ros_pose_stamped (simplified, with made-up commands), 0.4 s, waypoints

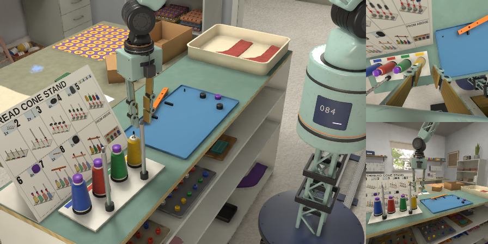R 621 -513 175, 2 -1 -100, -94 33 -2, 38. Base. Camera 1592 202 931, -73 -42 -54, -50 87 1
pose: {position: {x: 0.6213, y: -0.5131, z: 0.1755}, orientation: {x: -0.580, y: 0.815, z: -0.011, w: 0.004}}
gripper: {position: 0.0381}
base: {forward: 0.0000, left: 0.0000, turn_left: 0.000}

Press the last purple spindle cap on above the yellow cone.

pose: {position: {x: 0.4697, y: -0.5027, z: 0.1500}, orientation: {x: -0.429, y: 0.903, z: -0.003, w: -0.003}}
base: {forward: 0.0002, left: -0.0001, turn_left: 0.000}
